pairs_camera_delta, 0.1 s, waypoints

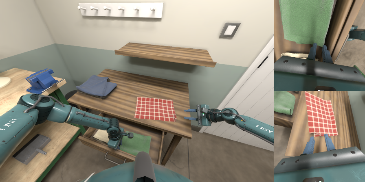R 310 146 634, -58 15 80, 6 -97 22, 34. L -110 342 632, 4 80 60, -33 58 -75, 20. Base. Head 3 40. Camera 1374, 0 -76 -64

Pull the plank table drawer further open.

R: position x=+0 y=+0 z=+0 rotation rx=+0.0 ry=+0.2 rz=+0.5 | L: position x=-4 y=+7 z=-8 rotation rx=-0.6 ry=-0.4 rz=+0.4 grip=+1 | base forward=-1 left=+0 turn_left=+0.0
